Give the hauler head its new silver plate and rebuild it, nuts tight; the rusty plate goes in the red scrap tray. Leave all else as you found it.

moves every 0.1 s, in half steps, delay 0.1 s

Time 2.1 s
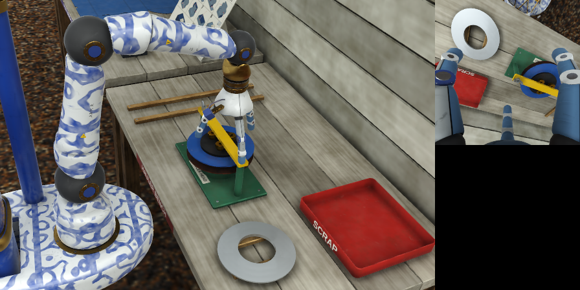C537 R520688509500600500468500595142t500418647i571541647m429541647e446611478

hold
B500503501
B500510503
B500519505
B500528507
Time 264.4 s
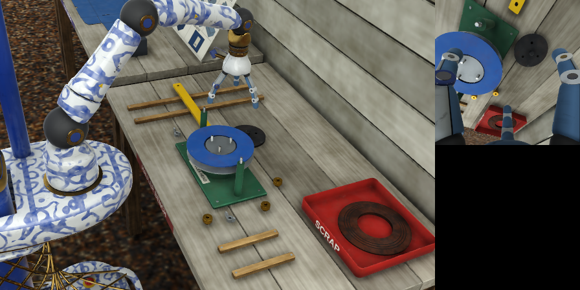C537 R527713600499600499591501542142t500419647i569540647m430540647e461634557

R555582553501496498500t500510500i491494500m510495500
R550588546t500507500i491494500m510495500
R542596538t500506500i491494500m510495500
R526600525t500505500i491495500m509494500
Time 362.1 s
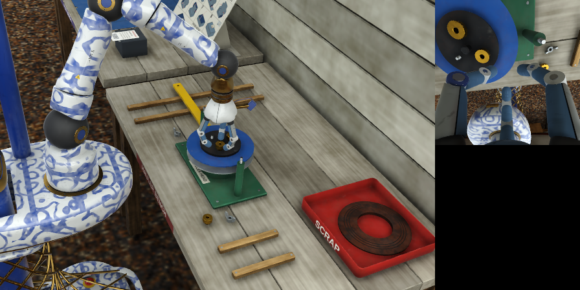C537 R514719544500600500486500401040t500472646i525512646m475513647e441619548

R489498416498398499500t500499500m500501500
R488500418498398499500
R489504421500398500500
R490510423499396502500
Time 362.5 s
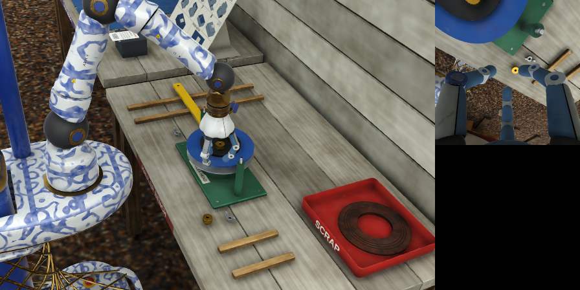C537 R511719527500600500557500418041t500471646i525514646m475514646e441616536

R491524431499396502500
R493542442500398500500
R496564461500404500500
R496582479498412499500
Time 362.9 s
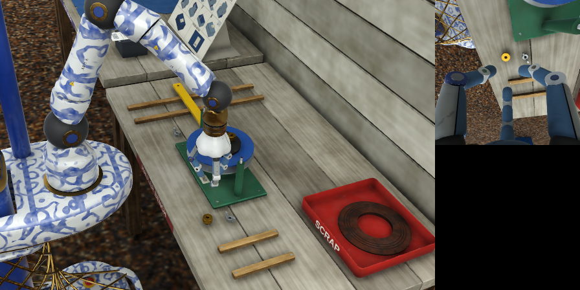C537 R509724512499600501598501479041t500471646i525514646m475514646e445616530

R499582493498428499500
R501568498500448500500e543522502
R500542500500468500500
hold
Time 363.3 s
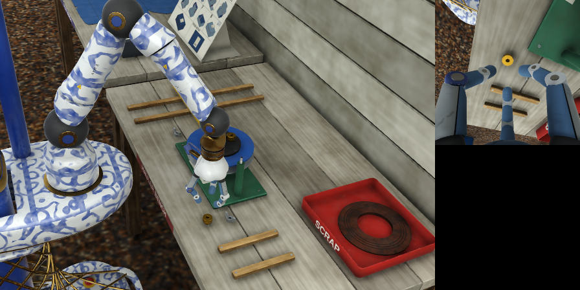C537 R509742509499600500594501534041t500471646i525514646m475514646e456622529

R497502501501496498500
R500500500
hold
hold
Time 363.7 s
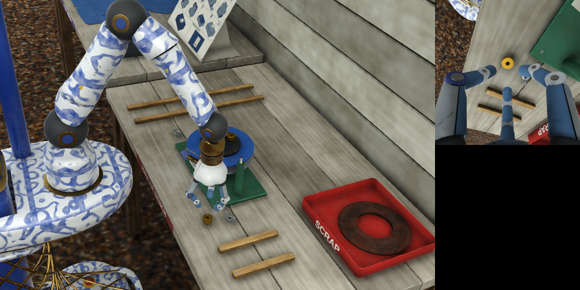C537 R509743509500600501593500538041t500471646i525514646m475514646e456622529

hold
R500530500
R499560502
R499562502
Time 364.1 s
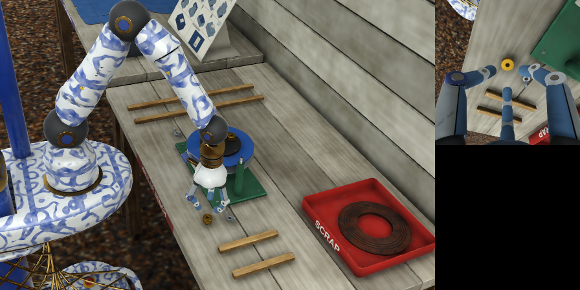C537 R509747509499600500593500538041t500471646i525514646m475514646e458622529

R497548501
R498534499
R500528500
R500516500
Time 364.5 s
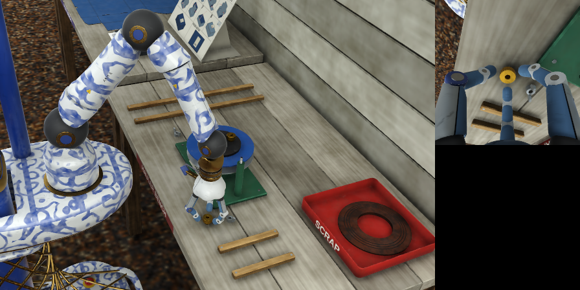C537 R509757510499600501593500538041t500471646i525514646m475514646e466628528

hold
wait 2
Rt500502500i498499500m502499500
Rt500504500i496498500m504498500
Rm504498500
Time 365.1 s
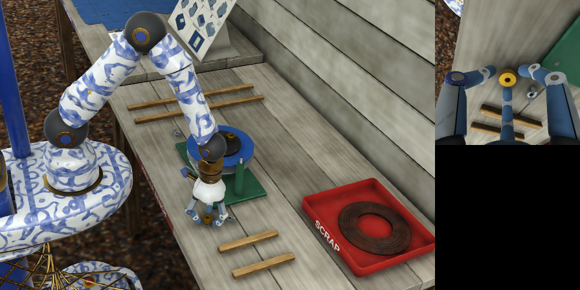C537 R509758509500600501593500538041t500472646i525514646m476514646e466628528

Rt500504500i496498500m504498500
Rt500504500i496498500m504498500
Rt500504500i496498500m504498500
Rt500504500i496498500m504498500
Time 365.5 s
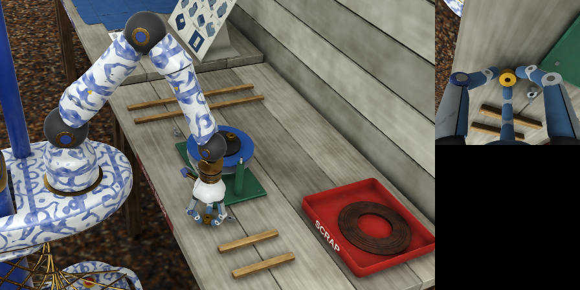C537 R509758509500600501593500538028t500478646i519511646m481511647e466628528

Rt500504500i496498500m504497500
Rt500500501i499500500m501499500
Rt500504498i493496496m507496496
Rt500509496i487493493m513493493
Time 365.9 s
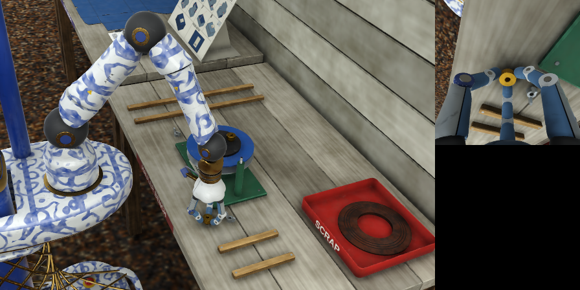C537 R509758509500600501593500538025t500479647i518511647m482510647e466628528

Rt500513494i484490491m517491491
Rt500512494i485491492
hold
Rm515491492
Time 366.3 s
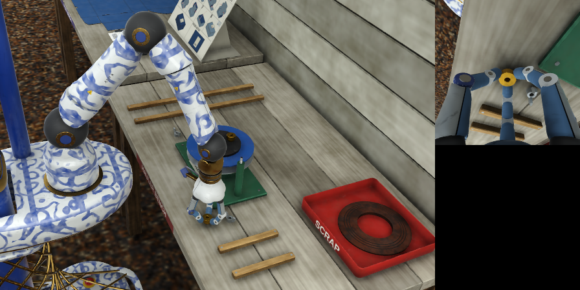C537 R509758509500600501593500538022t500481646i517510646m484509646e466628528

hold
hold
R500454500
R500410500500496500500
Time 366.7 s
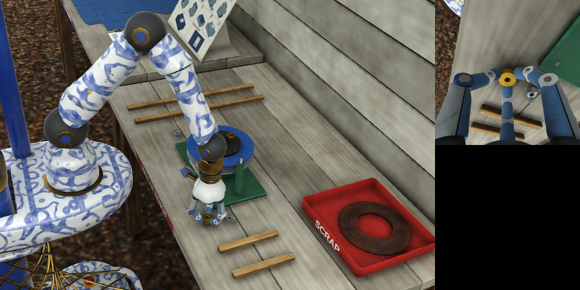C537 R509757509499600501593500538022t500481646i517510646m484509646e466628528

R499388502500480500500
R501388503499460502500
R501390507499436502500
R499396517499416502500
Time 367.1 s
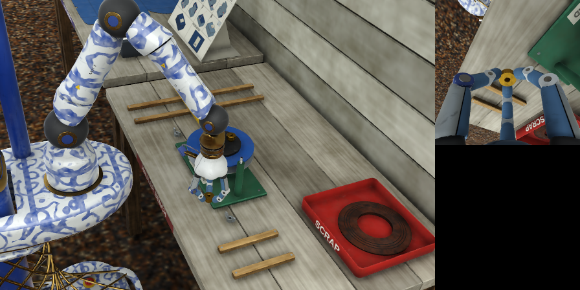C537 R509734510500600500583500555022t500481646i517510646m484509646e452619527

R501420538500406500500
R504446561500400500500
R503470582499398502500
R502488595499398502500
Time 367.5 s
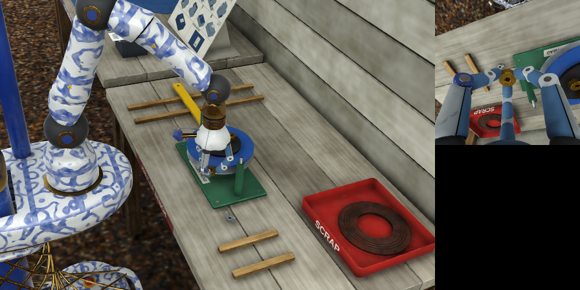C537 R509719522499600500519500598022t500481646i517510646m484509646e440614525

R504496600500398500500
R503500602502400501500
R501500601502400501500
R502500604502400501500
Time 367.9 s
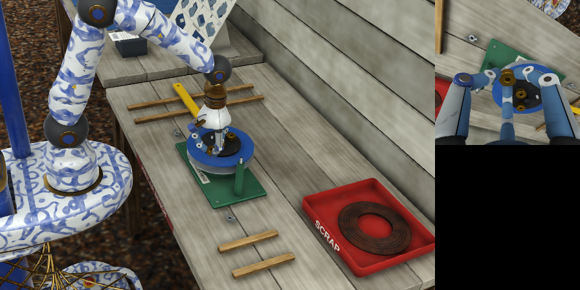C537 R509719540499600499456500590022t500481646i517510646m484509646e440615528

R502500604502400501500
R501500601500400500500e517510530
R501504597503400499500e519512530
R502510589503404499500
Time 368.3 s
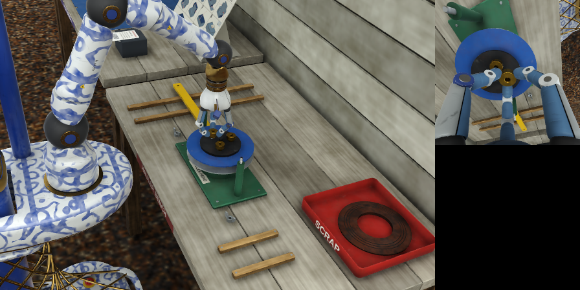C537 R510719565499600499404500527022t500481646i517510646m484509646e445617535

R502524560502418501500
R500534530502438501500
R500524511503468499500
R499508502501490498500
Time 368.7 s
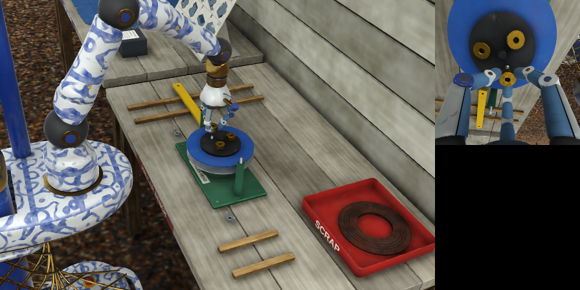C537 R510724573499600499401499483022t500481646i517510646m484509646e450620538

hold
hold
hold
hold
R500512500
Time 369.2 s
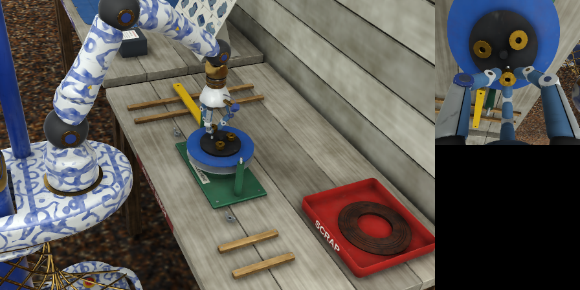C537 R510725573500600499402500481022t500481646i517510646m484509646e450620538

R499522502
R499526502
R497520501
R498512499
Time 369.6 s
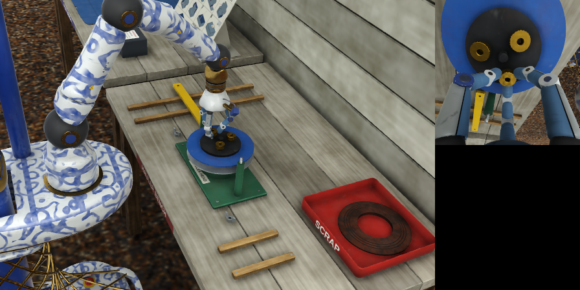C537 R510729573500600499402499482022t500481646i517510646m484509646e452621539

hold
hold
R500502500500548500500
R500502500500598500500
R500502500500620500500
